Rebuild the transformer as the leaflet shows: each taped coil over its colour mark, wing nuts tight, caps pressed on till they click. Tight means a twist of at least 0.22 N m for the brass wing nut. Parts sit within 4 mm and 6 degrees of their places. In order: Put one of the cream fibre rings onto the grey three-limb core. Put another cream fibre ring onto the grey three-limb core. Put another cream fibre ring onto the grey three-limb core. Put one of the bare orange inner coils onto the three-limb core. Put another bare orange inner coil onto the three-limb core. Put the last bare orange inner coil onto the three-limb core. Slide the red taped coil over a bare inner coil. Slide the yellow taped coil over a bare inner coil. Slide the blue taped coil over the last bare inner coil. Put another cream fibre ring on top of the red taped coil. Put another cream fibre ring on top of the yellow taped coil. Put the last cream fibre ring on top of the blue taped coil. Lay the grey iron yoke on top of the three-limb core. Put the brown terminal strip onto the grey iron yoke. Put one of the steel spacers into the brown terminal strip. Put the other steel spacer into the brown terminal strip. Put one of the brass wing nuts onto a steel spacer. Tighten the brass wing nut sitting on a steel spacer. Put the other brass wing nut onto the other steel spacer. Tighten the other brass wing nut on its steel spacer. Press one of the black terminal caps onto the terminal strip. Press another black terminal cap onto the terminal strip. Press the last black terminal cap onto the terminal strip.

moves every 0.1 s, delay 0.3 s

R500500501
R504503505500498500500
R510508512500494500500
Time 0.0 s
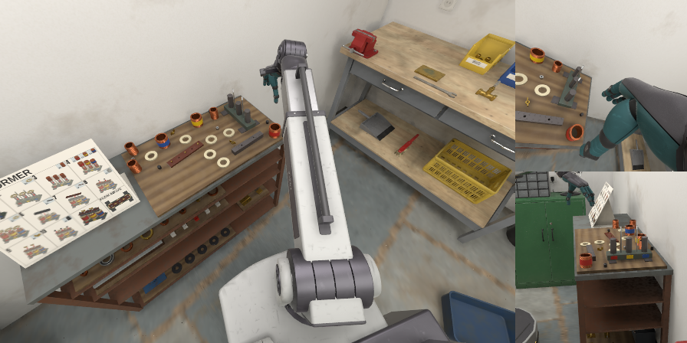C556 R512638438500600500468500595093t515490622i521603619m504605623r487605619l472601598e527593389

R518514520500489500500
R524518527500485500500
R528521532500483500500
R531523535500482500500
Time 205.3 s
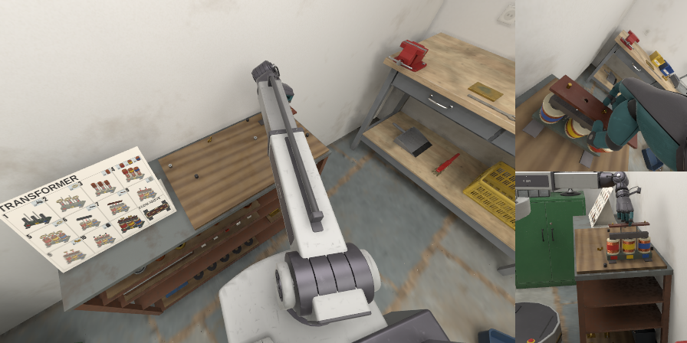C555 R524665460499600501582500557013t517524604i517572605m507533570r493529564l483531556e509615416

R500505501
R500505501
R500505500
R500505500
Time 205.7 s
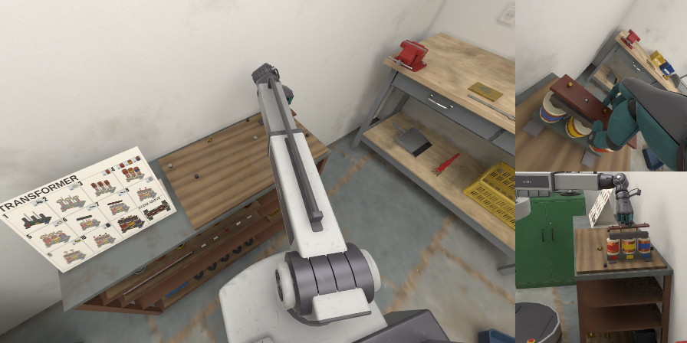C555 R524668460499600501582500557013t517524604i517573605m507533570r493529564l483531556e509617416

R500505500
R500505500
R500505501
R500505501
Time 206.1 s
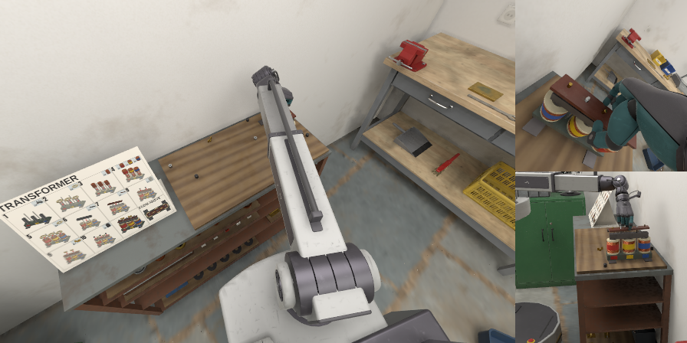C555 R524670460499600501582500557013t517524604i517573605m507533570r493529564l483531556e509619416

R500505500
R501505500
R500504500
R500502500
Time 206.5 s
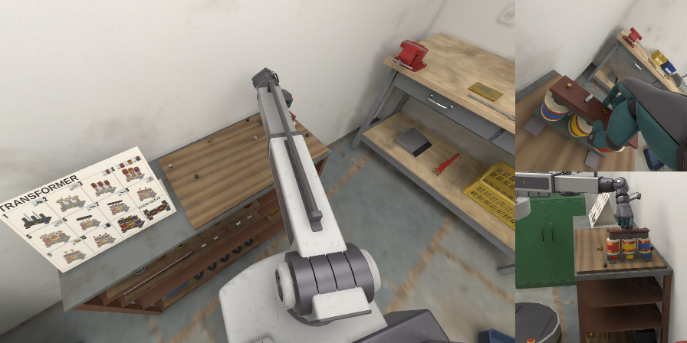C555 R524673460499600501582500557013t517524604i517573605m507533570r493529564l483531556e509621416

hold
Rt499508497
hold
Rt500504499i501495499
Rt501500500i500501500r500500499l500499500
R500500500t500499500r500500499l500500499
Ri500501500r499500500l500501500
Rt500499500i500501500r500500501l500501500
Rt500499501r500500501
Rt499495502i499505500m500500501l500500501
Ri499505499m500501508r499501507l500500507
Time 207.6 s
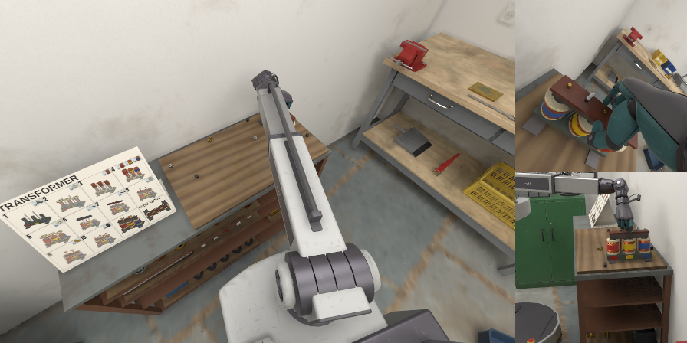C555 R524674460499600501582500557017t517522605i517575606m507533570r493529565l483532556e509622416

Ri499503499m500502509r499501509l500500506
Rm500502509l500500507
Ri500499500m500502508r499502507l500499507
R501499501m500502507r499502508l500501508
R501494501m500501506r499503509l500500505
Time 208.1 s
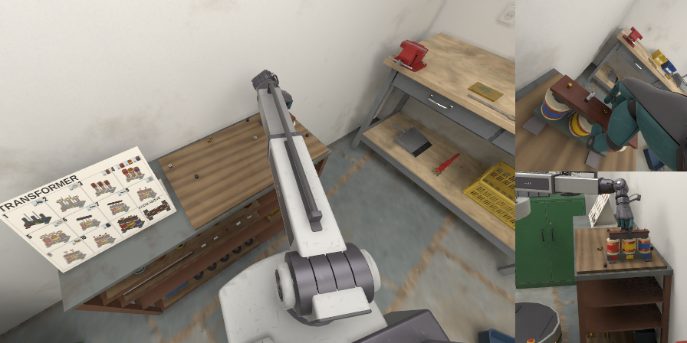C555 R524674460499600501582500557024t516518606i516579605m507534579r492530572l483531562e509622416

R500485500r500502507
R494482495r500501502l500501502
R483483488m500501501r500499497
R472494481499501500500r500498495
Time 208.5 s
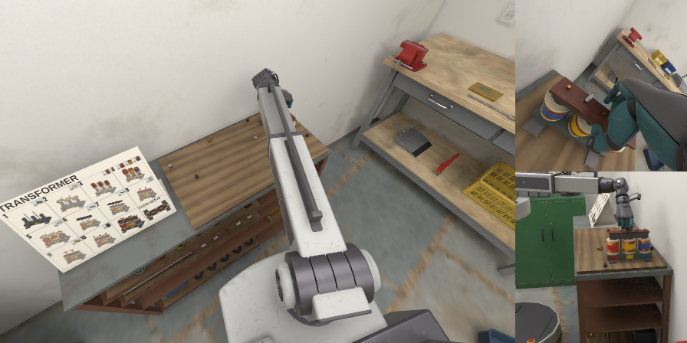C555 R524670460499600501582500557024t516518606i516578605m507536586r491533582l482531569e509619416

R464512475
R461526474
R464534475
R470539479499500500500
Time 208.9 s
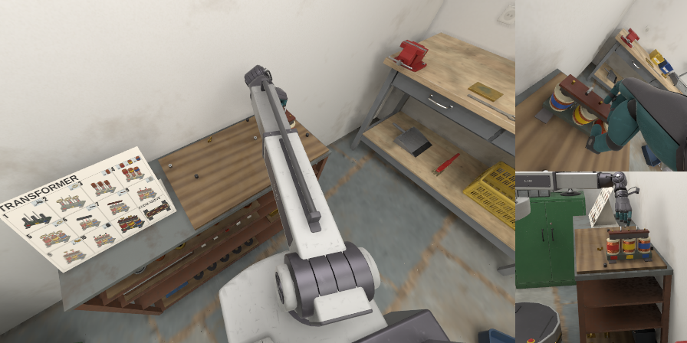C555 R513669451499600501582500557024t516518606i516578605m507537587r491532579l482532570e499618409

R476540484
R484538489
R490533493
R495527497
